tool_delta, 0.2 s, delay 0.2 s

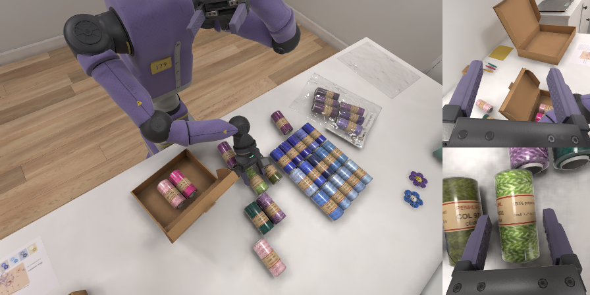R 154 638 263, 37 77 -52, -81 -1 -59, 54. L 2 214 353, -31 7 -95, -88 35 32, 68. Camera 678, 7 87 49, 100 -8 0

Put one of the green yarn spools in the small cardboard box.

R492500516500500500500 L500500500500500500500
